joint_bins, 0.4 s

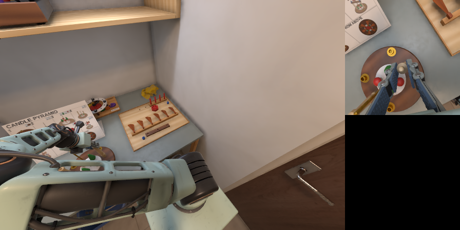R joints -77 51 -48 101 35 33 33, 492 315 171, 33 -9 -94, -28 -96 -1, 22. Torso joints 435. Base. Camera -14 93 789, 57 -35 -74, -53 -85 0

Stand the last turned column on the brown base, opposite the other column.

130 131 132 128 130 124 127 32 128 128 128 128
